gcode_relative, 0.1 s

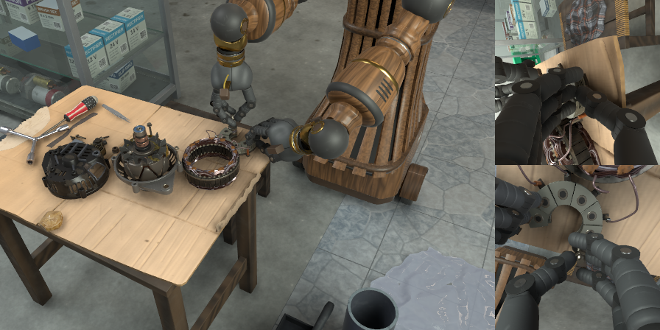R 491 -193 558, 0 0 -100, 41 -91 0, 8, tips 0 -10 144, 23 0 145, 0 16 147, -23 4 145. L 513 -111 526, -30 -79 -54, 20 50 -84, 0, tips 0 7 144, 23 -3 146, 0 -7 147, -23 -7 147. Camera 1271 288 1242, -64 -37 -68, -48 88 -2

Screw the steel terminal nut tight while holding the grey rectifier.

T1 G91 G1 X0.0 Y0.0 Z0.0 A0.0 B0.0 C-10.8 S0.0
